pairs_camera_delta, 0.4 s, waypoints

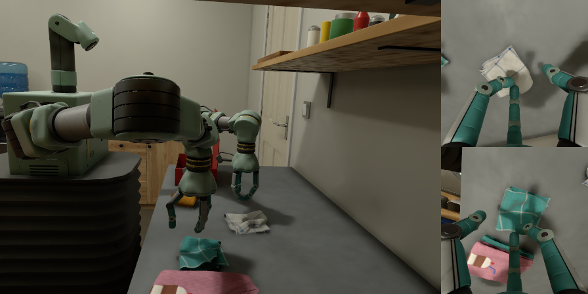R -61 200 763, -4 98 20, 100 6 -8, 38, tips 0 -61 146, 9 5 146, -9 5 147. L 74 162 997, -5 98 20, -20 -21 96, 37, tips 0 60 146, 9 -5 147, -9 -5 147. Base. Camera 443, 4 -98 -20

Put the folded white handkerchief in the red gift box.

R: position x=-4 y=+2 z=+1 rotation rx=+0.3 ry=-5.8 rz=-1.1 grip=+1 thumb thumb_x=+0 thumb_y=+0 thumb_z=+0 index index_x=+0 index_y=+0 index_z=+1 middle middle_x=+0 middle_y=+0 middle_z=+0 | L: position x=+7 y=+7 z=-6 rotation rx=-0.1 ry=+0.0 rz=-0.2 grip=+1 thumb thumb_x=+0 thumb_y=-1 thumb_z=+0 index index_x=+0 index_y=+0 index_z=+0 middle middle_x=-1 middle_y=+0 middle_z=+1 | base forward=+0 left=+0 turn_left=+0.0
